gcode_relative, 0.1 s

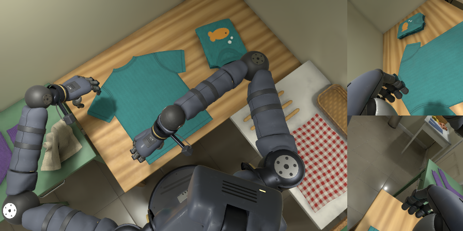R 302 76 999, 0 0 -100, -16 99 0, 56, tips 15 11 125, 21 82 125, 4 82 125, -12 83 122, -27 85 110. L 570 195 1018, 0 0 -100, -33 94 0, 56, tips 15 -11 124, 21 -83 126, 4 -82 125, -12 -83 122, -27 -85 110. Base. Camera 145 68 1990, 23 -12 -96, -43 -90 0

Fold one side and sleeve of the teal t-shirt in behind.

T1 G91 G1 X0.3 Y1.0 Z-6.2 A0.0 B0.0 C0.0 S35.0
T1 M100 (thumb) 0.0 1.3 0.1
T1 M100 (index) 0.0 -3.0 0.1
T1 M100 (middle) 0.0 -2.8 0.1
T1 M100 (ring) 0.0 -2.9 0.1
T1 M100 (little) 0.2 -0.9 0.6
T2 G91 G1 X0.4 Y1.0 Z-6.8 A0.0 B0.0 C0.0 S35.2
T2 M100 (thumb) 0.1 -1.7 0.1
T2 M100 (index) 0.0 3.5 0.1
T2 M100 (middle) 0.0 2.9 0.1
T2 M100 (ring) 0.0 2.9 0.1
T2 M100 (little) 0.0 1.2 0.3
